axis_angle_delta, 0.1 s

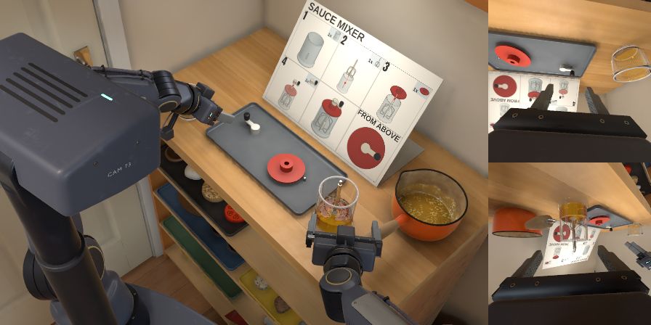R 446 -170 148, 85 33 -41, -38 92 -4, 110. L 593 230 134, 68 -16 -72, 25 97 2, 63. Base. Camera -186 -328 1065, 55 34 -76, 53 -85 0

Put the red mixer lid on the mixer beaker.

right position: 0.0 0.3 0.3; rotation: 0.95 -0.30 0.00 2.9
left position: -1.2 -5.5 0.1; rotation: 0.08 0.33 -0.94 6.4; gripper: 5.5
base: 0.0 0.0 0.0
